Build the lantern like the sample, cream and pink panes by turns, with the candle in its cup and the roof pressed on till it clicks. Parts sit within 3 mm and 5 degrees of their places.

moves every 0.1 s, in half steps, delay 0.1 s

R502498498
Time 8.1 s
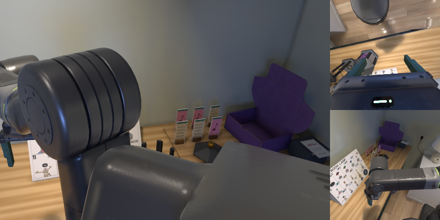C531 R433630395500600500402500478110e481541321

R502494498
R502480500e500482500
R502464500e500464500
R502450500e500454500
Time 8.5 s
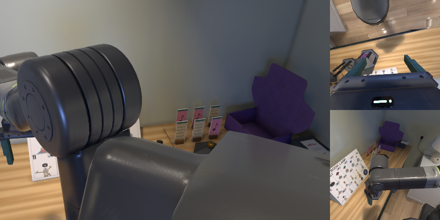C531 R433627395500600500402500478110e481540321

R502448498e502456498
R502452498e502458498
R500458498e500460500
R500460500e500460500
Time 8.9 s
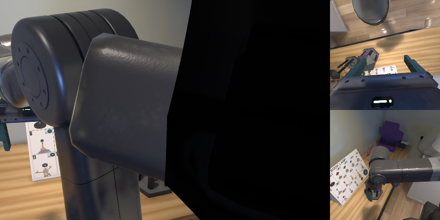C531 R433617394500600500402500479110e481531321

R502466500e498460502
R502482500e498470502
Re498486502
R502500498
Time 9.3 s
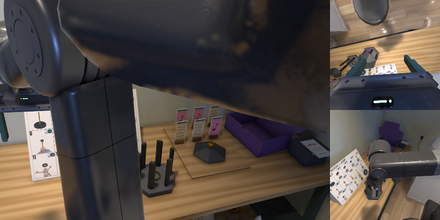C531 R433611395500600500402500479110e481523321

hold
hold
hold
B502497501
B508489503
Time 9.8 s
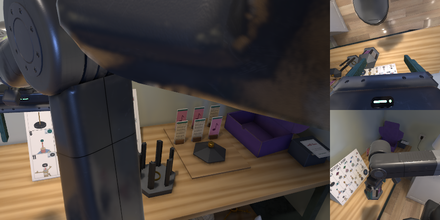C531 R433611395500600500402500478110e481523321

B515480505
B521471506
B526464508
B531457510
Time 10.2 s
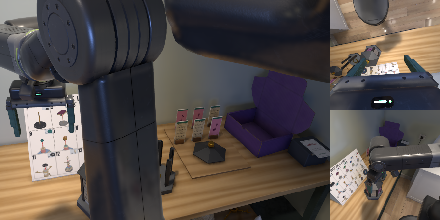C531 R439611402500600500403500477110e487522328

B535452512
B538449513
B540446513
B541445513
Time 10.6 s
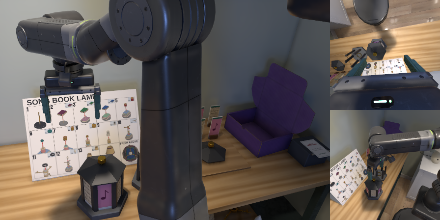C531 R452611419500600500404500474110e501523346

B541446513
B539448513
B536451512
B532456510
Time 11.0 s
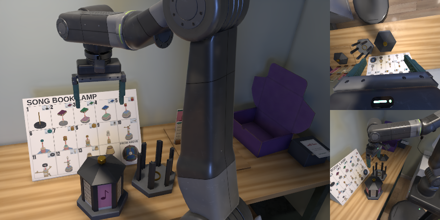C531 R465611439500600500405500470110e518523368

B527463509
B522470507
B516478505
B509487503
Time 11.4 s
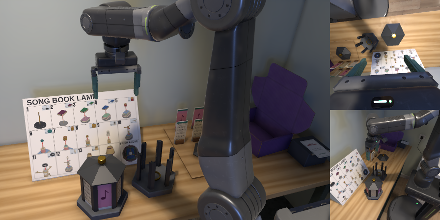C531 R474611453500600500405500468110e529523384

hold
hold
hold
hold
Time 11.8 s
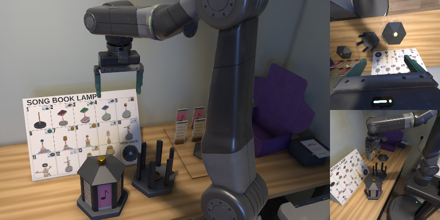C531 R475611454500600500406500467110e531522387

hold
hold
hold
R515506513500494500460
R530514530500486500460
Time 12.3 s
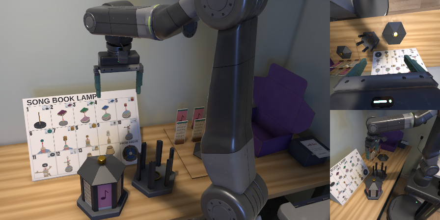C531 R475611454500600500406500467110e531523387

R549524549500478500460
R562532562500472500500
R571536571500468500460
R571536575502466500460
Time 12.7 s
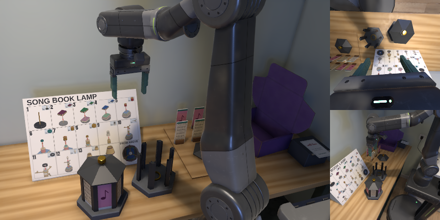C531 R484616463500600500412500453076e531523391

R571536573502466500460
R569536572502468500500
R567534568502470500500
R565534566502472500500
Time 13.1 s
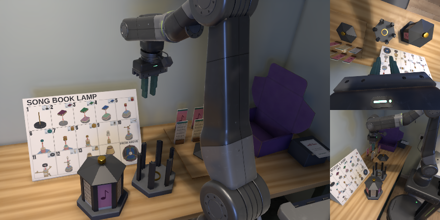C531 R499624479500600500426500433024e530526402

R569534568502472500500
R573536571502470500500
R575538573502470500500
R573538575502468500500
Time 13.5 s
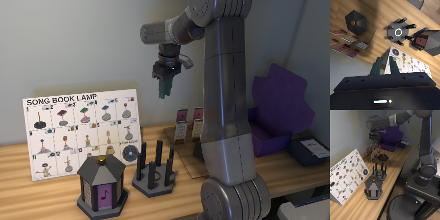C531 R513632494499600500442500419024e531530414

R573538575502468498500
R573538573502470498500
R573536573502470500500
R573536575502468500500
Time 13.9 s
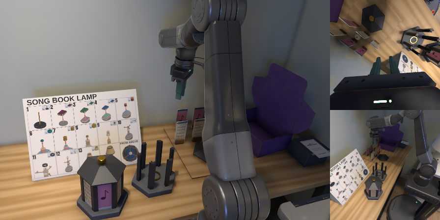C531 R529641511500600501462500408024e535538429

R573538575504468500500
R573538573504468500500
R573538573502470500500
R573538573502470498500
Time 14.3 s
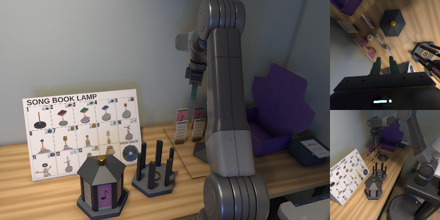C531 R545649527499600502484502401024e540548443

R571540573502470498500
R571540573502470500500
R571544573502470500500
R571544569502470500500
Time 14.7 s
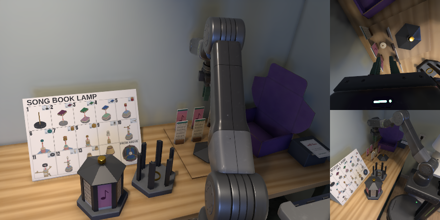C531 R561658543499600502507502400024e548563458

R562544564502472498500
R554540555502476498500
R537534538502484500500
R521526521502490500500
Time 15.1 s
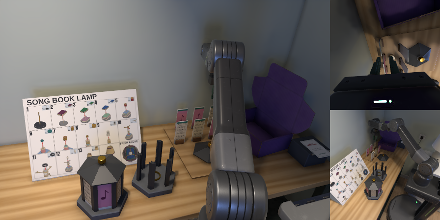C531 R574667558499600502527502404024e555583469

R509512507
hold
R500496498
hold
